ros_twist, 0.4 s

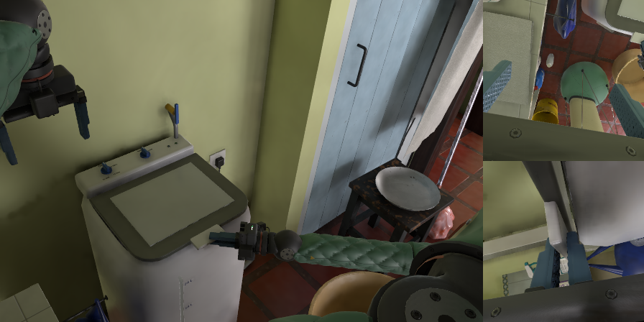R 682 41 827, 71 71 -3, -5 0 -100, 10. L 683 401 1325, 0 0 -100, 0 -100 0, 110. Camera 59 545 1783, 56 -53 -64, -64 -77 7

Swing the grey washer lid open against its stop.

right_twist: {linear: {x: 0.032, y: 0.001, z: 0.203}, angular: {x: 0.00, y: 0.56, z: 0.01}}
right_gripper: {position: 0.000}
left_twist: {linear: {x: -0.001, y: 0.001, z: 0.000}, angular: {x: 0.00, y: 0.00, z: 0.00}}
left_gripper: {position: 0.110}
